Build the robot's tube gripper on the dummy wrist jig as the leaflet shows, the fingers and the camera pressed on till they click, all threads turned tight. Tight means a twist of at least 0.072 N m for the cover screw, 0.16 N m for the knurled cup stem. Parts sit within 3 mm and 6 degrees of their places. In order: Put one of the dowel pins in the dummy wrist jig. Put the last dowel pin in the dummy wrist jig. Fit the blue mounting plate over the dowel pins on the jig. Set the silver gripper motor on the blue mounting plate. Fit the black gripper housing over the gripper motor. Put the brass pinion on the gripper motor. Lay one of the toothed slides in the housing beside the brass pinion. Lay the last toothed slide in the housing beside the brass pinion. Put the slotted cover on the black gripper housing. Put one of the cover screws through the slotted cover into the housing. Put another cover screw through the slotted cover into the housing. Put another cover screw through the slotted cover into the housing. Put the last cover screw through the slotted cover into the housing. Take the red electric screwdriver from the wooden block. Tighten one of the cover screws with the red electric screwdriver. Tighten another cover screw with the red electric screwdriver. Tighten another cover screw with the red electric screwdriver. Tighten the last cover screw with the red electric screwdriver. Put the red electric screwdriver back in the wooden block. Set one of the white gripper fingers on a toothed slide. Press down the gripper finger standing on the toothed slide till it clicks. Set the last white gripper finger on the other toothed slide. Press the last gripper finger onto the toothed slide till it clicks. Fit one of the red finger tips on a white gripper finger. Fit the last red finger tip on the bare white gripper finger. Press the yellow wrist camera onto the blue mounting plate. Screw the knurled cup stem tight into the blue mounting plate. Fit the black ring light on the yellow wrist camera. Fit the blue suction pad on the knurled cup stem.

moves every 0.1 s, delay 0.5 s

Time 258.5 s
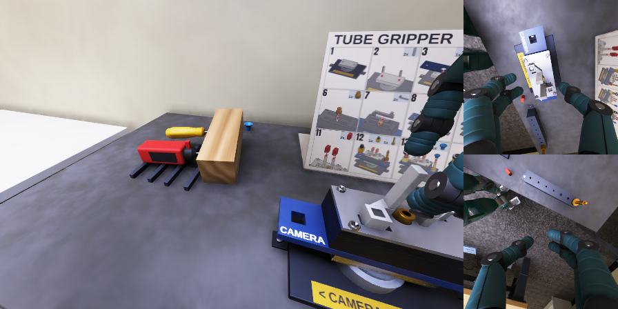C534 R596491208500600500598500520022t500480645i512519646m488520647e595447134 L540518275501600500557499582061t500538646i512456647m488463647e485432319 E546534

L484497522500495500500
L482498524500494501500
L480498526500494500500
L478499527500494500500
L476502527500494500500
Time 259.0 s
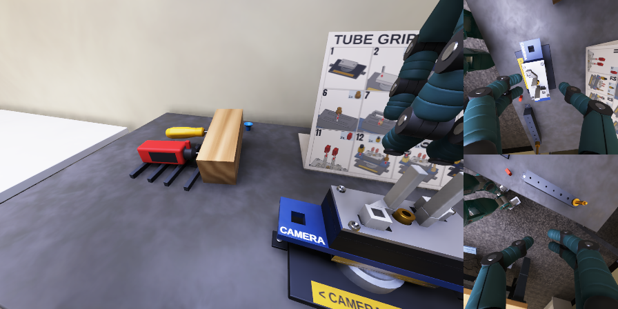C534 R596491208500600500598500520022t500480645i512519646m488520647e594447134 L535512281500600499552500585058t500538646i512462647m488463647e477429322 E546534

L474504527499493498500
L472505527498493496500
L469507526498494494500e448508504
L467509525497494491500e441509499
L465510523496494489500
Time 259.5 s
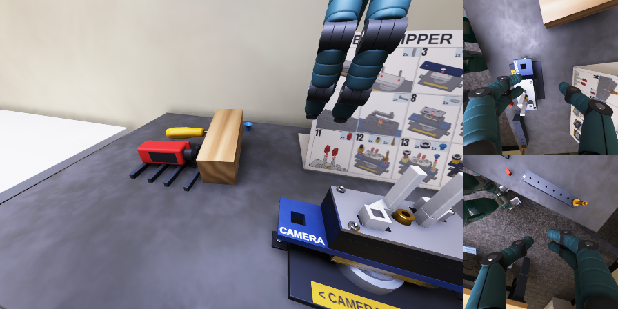C534 R596491208500600500598500520022t500480645i512519646m488520647e594447134 L525511295501600500543500590058t500538646i512462647m488463647e461429328 E546534

L463511522496494488500
L461513520497494487500
L460514518497495485500
L459515516496496484500
L458516515496496484500
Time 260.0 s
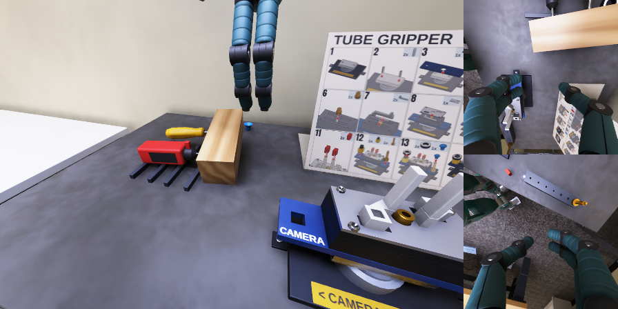C534 R596491208500600500598500520022t500480645i512519646m488520647e594447134 L509514310511599496531500595058t500538646i512462647m488463647e433433331 E546534

L458516514497497484500
L459516513498499484500e461512457
L460516511497500484500
L461516509497500484500e478513469
L462515509498500485500e484510476
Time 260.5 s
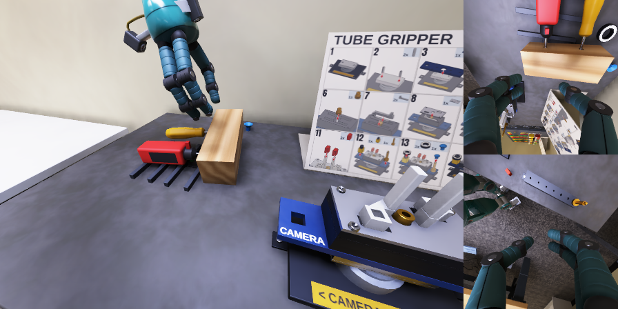C534 R596491208500600500598500520022t500480645i512519646m488520647e595447134 L487521321537592492522500598058t500538646i512462647m488463647e395443318 E546534

L465515508498500486500e489510484
L469514507498501487500e494510491
L472512506499501489500e497508496
L476510505499500491500e500505500
L480508504499500492500e504497507
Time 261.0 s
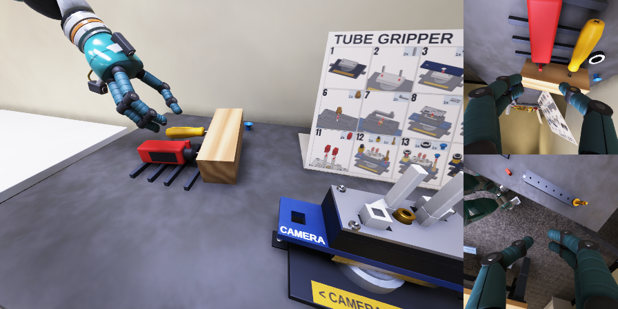C534 R596491208500600500598500520022t500480645i512519646m488520647e595447134 L465529328564576488518501598058t500538646i512462647m488463647e375449296 E546534

L489505502e505494509
L497501501e502497504
Le500499501
hold
L501501500e502498503
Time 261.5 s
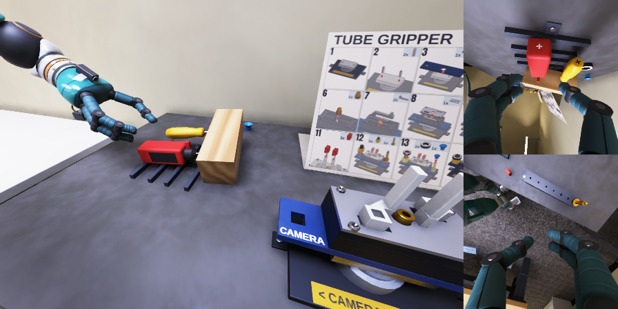C534 R596491208500600500598500520022t500480645i512519646m488520647e594447134 L448536331579559485519500598058t500538646i512462647m488463647e371454291 E546534

L505508498e510489515
L510515496501499501500e518485526
L512518495e520488528
L512518494500500501500e520494527
L509518496500500501500e520497526
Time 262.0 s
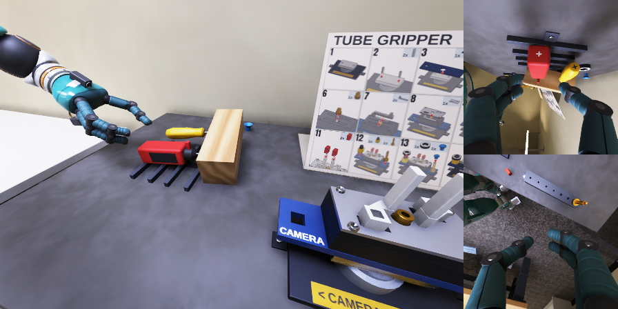C534 R596492208500600500598500520022t500480645i512519646m488520647e594447134 L445537332581556484519500598058t500538646i512462647m488463647e373453293 E546534

L506517498
L504513499
L503509500
L502505500
hold
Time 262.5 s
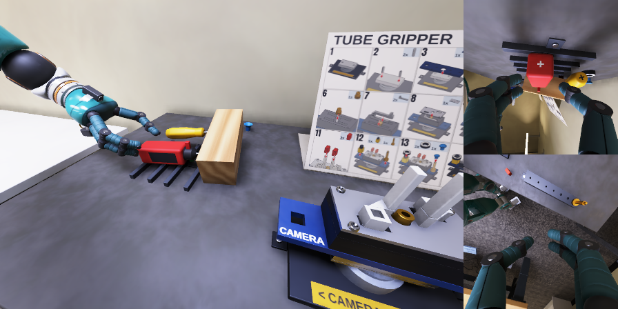C534 R596492208500600500598500520022t500480645i512519646m488520647e594447134 L450545330581557485519500598058t500538646i512462647m488463647e381448306 E546534

hold
hold
Lt500491500i500509500m500509500
Lt500488500i500512500m500512500
Lt500488500i500513500m500512500
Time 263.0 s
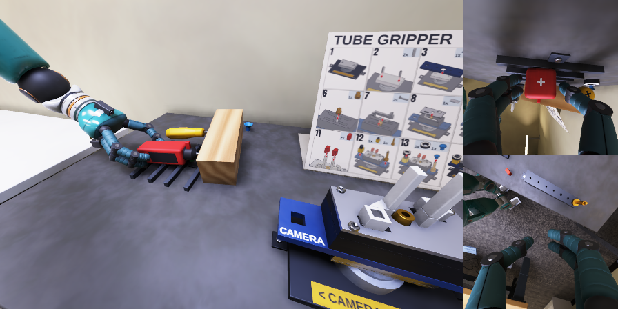C534 R596492208500600500598500520022t500480645i512519646m488520647e595447134 L453551329581557485518500598058t500538646i512462647m488463647e389448314 E546534

Lt500495499i500504499m500504499
Lt500486496i500510497m500511497
Lt500475490i500519494m500520494
Lt500469486i500524491m500525491
hold
Lt500469486i500526491m500526491
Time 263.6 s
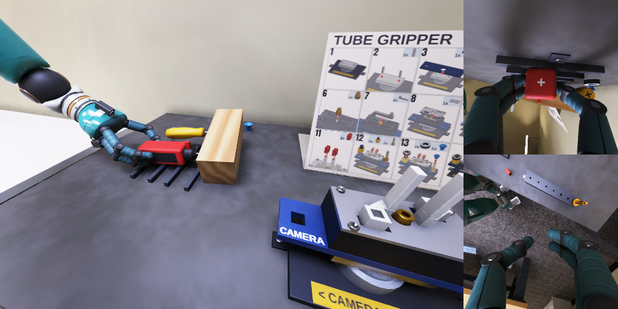C534 R596492208500600500598500520022t500480645i512519646m488520647e595447134 L453551329581557485518500598040t500529646i512472647m488472647e389448315 E546534

hold
hold
hold
hold
hold
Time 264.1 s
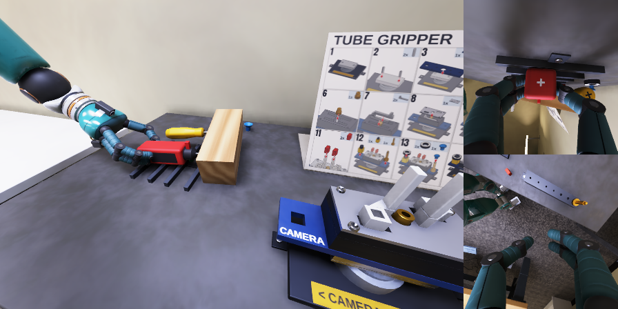C534 R596492208500600500598500520022t500480645i512519646m488520647e595447134 L453551329581557485519500598036t500526645i512473646m488473646e389448315 E546534

L500499500500500501500
L500497500500500502500
L501495499501500503500
L501494498501500504500
L502491497500500505500
L503489497501500507500e491491486
L504486497502500508500e493487486
L505483496501500510500
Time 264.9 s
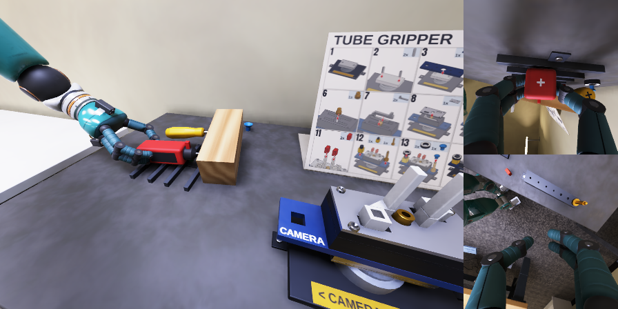C534 R596492208500600500598500520022t500480645i512519646m488520647e595447134 L453550329579559485519500598035t500526645i512473646m488473646e388448313 E546534

L507480497501500511500
L509477497502500513500
L511476497502500513500
L512477498502501513500
L514478499502501513500
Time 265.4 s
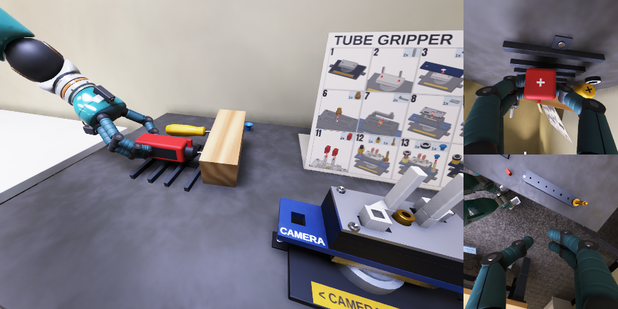C534 R596492208500600500598500520022t500480645i512519646m488520647e595447134 L454545327571569487518500598035t500526645i512473646m488473646e383444306 E546534

L515479500502500514500
L516480500502500514500
L517481501502501513500
L518483501502500512500
L518485501502500511500
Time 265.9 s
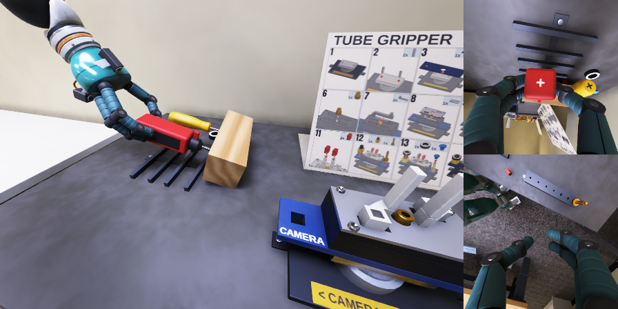C534 R596492208500600500598500520022t500480645i512519646m488520647e595447134 L459533326552585490518500598035t500526645i512473646m488473646e384433301 E546534

L516487501502500510500
L513489501502499508500
L510492501502499506500
L506494501
L503497500501499501500
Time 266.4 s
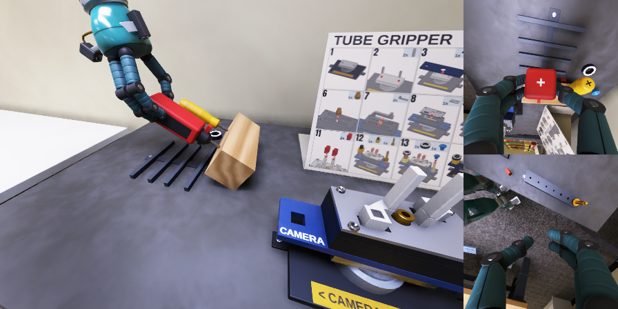C534 R596492208500600500598500520022t500480645i512519646m488520647e595447134 L468524326528596494519500598035t500526645i512473646m488473646e390430305 E546534

L502498500501499501500
hold
hold
hold
L504497499500500502500
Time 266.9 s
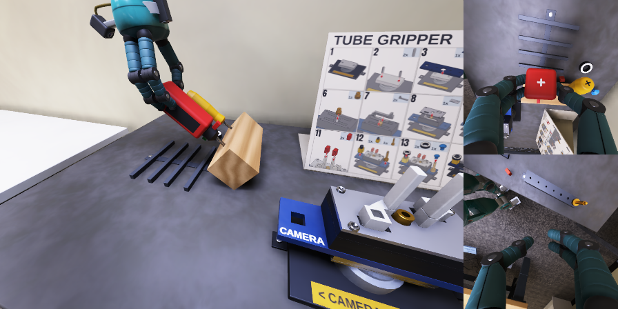C534 R596492208500600500598500520022t500480645i512519646m488520647e595447134 L473520327517598497519500598035t500526645i512473646m488473646e393439314 E546534

L508494498501500505500
L512491497502500508500
L516489497502500510500
L520488496502499512500
L523488495503500513500
L526488494503500514500e560526528
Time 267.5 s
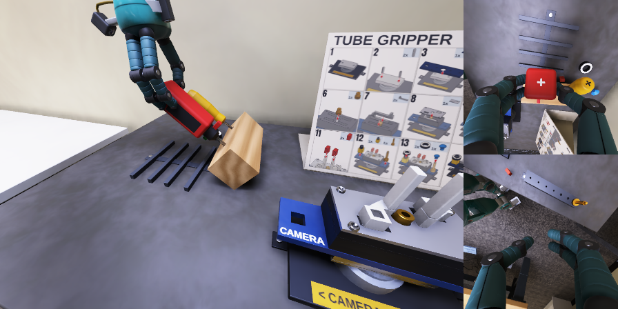C534 R596492208500600500598500520022t500480645i512519646m488520647e595447134 L474519326515599497519500598035t500526645i512473646m488473646e394441316 E546534

L528489494503500515500e564510522
L528490493504501515500e563498515
L527492493503500515500e560491508
L527494494503500514500e556489502
L526496494503500514500e553486498
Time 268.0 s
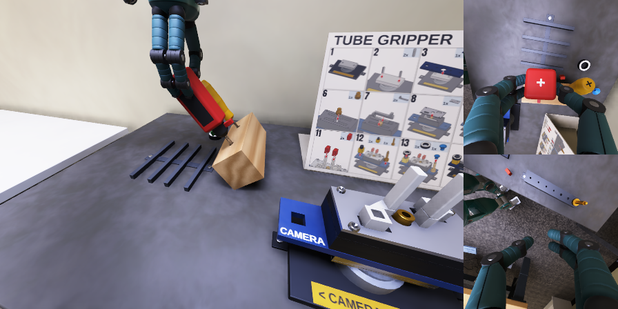C534 R596492208500600500598500520022t500480645i512519646m488520647e595447134 L483514324496600500519500598035t500526645i512473646m488473646e411461331 E546534

L525497494502500513500e548482494
L523499495502500511500e543482492
L520499496502501510500e538483490
L518500496502501509500e535486489
L516501496501500508500e529489489
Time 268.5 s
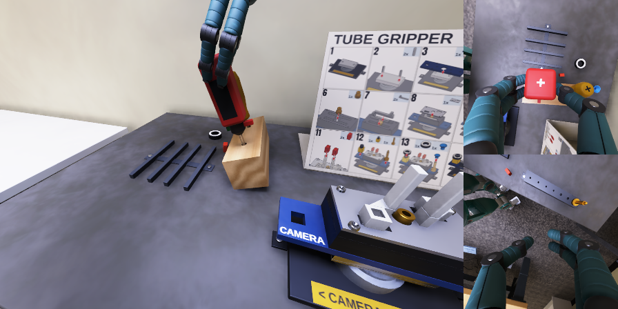C534 R596491208500600500598500520022t500480645i512519646m488520647e595447134 L497509321468594506519500598035t500526645i512473646m488473646e445460338 E546534

L513501497501500506500e524492489
L510501497501500505500e518494491
L507500498501500503500e514495493
L505501499500500502500e510496495
L504500499500500501500t500470487m500527490e507495496
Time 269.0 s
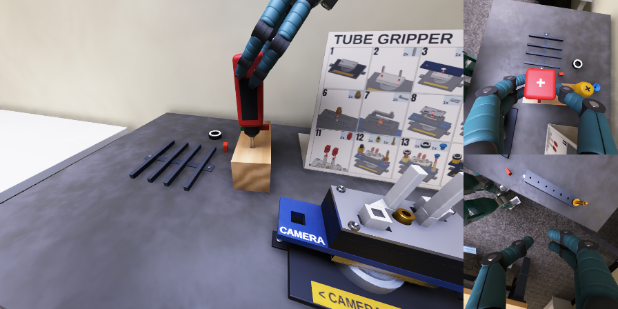C534 R596491208500600500598500520022t500480645i512519646m488520647e595447134 L509508318448585510519500598035t500526645i512473646m488473646e468451333 E546534

L502500499500500501500e504497497
Le502499499
hold
hold
hold
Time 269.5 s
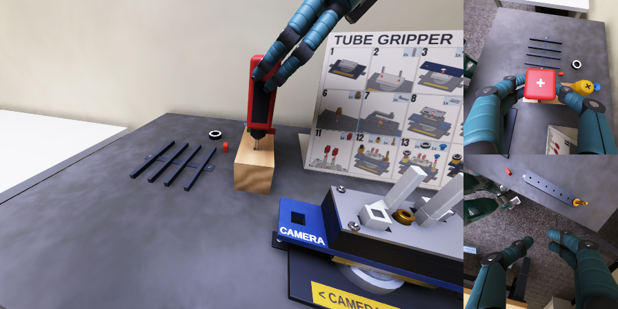C534 R596492208500600500598500520022t500480645i512519646m488520647e595447134 L514509317440579512519500598035t500526645i512473646m488473646e478448329 E546534

hold
L501498499
hold
hold
hold
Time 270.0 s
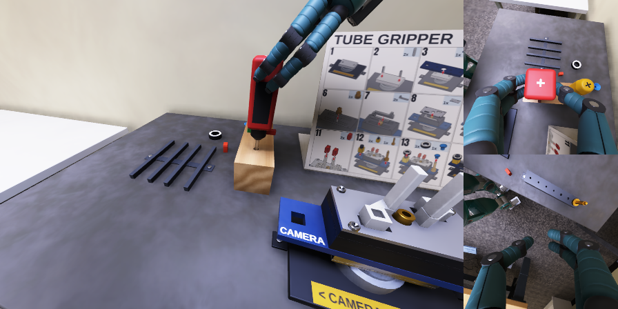C534 R596491208500600500598500520022t500480645i512519646m488520647e595447134 L514509317439579512519500598035t500526645i512473646m488473646e479447328 E546534

L501500499t500484495i500513496m500514496
Lt500499500i500501500m500501500
Lt500501500i500499500m500499500
L500500500t500502500i500497500m500497500
Lt500503500i500496500m500496500
Lt500508500i500492500m500492500
Lt500508500i500494500m500494500
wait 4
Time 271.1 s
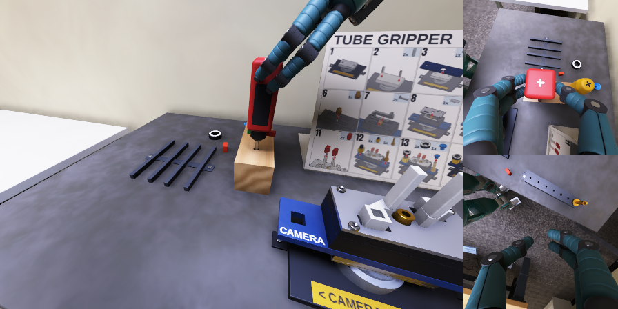C534 R596492208500600500598500520022t500480645i512519646m488520647e595447134 L515509317439579512519500598042t500529645i512470647m488470647e479447328 E546534

hold
L500498500
L501496500e501493498
L502491499e502487495
L503487499e503482493
L504482499e503478491
L504479499e503478491
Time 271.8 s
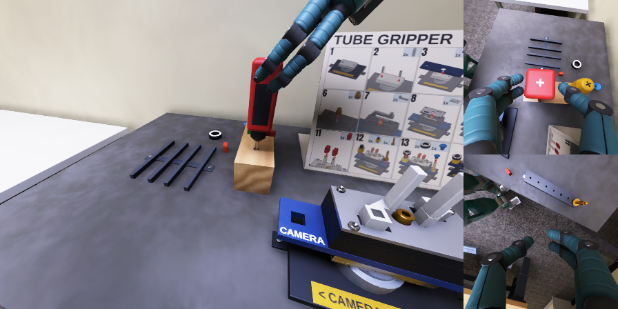C534 R596492208500600500598500520022t500480645i512519646m488520647e595447134 L515509317439579512519500598055t500537645i512464647m488464647e479447328 E546534

L504474499e501476490
L502473500e499476489
L499477502500499498500e494478492
L494487506499497496500e487484499
L490494511498495494500e479488504
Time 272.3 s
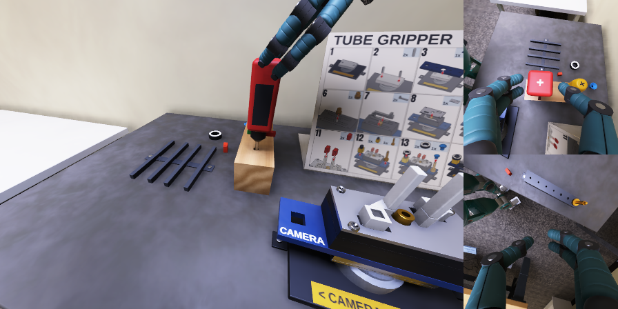C534 R596492208500600500598500520022t500480645i512519646m488520647e595447134 L516504316439579512519500598055t500537645i512464647m488464647e480440325 E546534

L488494515497493492500e472487505
L486492517498492489500e467488506
L484494517498491488500e462494509
L482493519498490487500
L482494521498490487500
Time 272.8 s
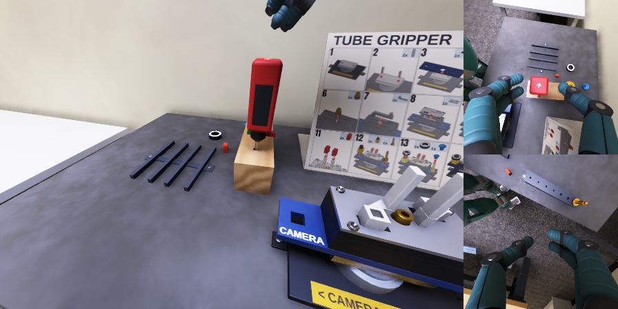C534 R596492208500600500598500520022t500480645i512519646m488520647e595447135 L516492317442581510517500598056t500537645i512464647m488464647e478428321 E546534

L482496522499489486500
L481498521499489486500
L481499520500490487500
L482501519500490487500
L484502518501491488500
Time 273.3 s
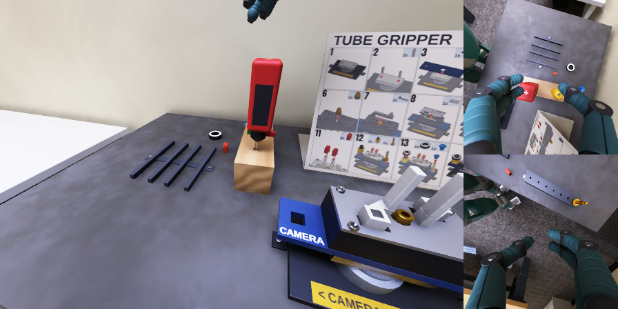C534 R596492208500600500598500520022t500480645i512519646m488520647e594447134 L508488326459591498502503600056t500537645i512464647m488464647e458424325 E546534

L485502517501492489500
L487502514501493491500
L489502512501494493500
L493502508501496495500
L497501503
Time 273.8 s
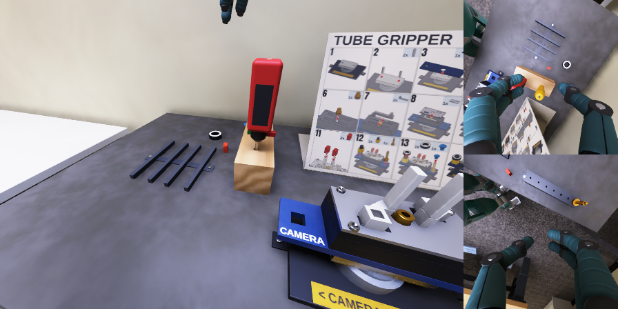C534 R596492208500600500598500520022t500480645i512519646m488520647e595447134 L499488338485598491483506598056t500537645i512464647m488464647e434427328 E546534

hold
L500500500500500500500
hold
L501505500t500492500i500508500m500509500
L501514499t500488500i500512500m500512500
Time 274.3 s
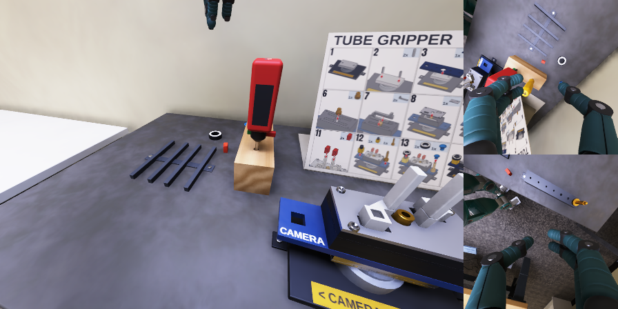C534 R596492208500600500598500520022t500480645i512519646m488520647e595447134 L493489345502600492472508596056t500537645i512464647m488464647e421431327 E546534

L503525499500501500500t500488500i500512500m500512500
L505535499500502500500t500496499i500504499m500504499
L507544497500503500500t500486496i500511497m500511497
L508551497501503500500t500496499i500503499m500504499
L508555497501503500500t500487497i500510498m500510498
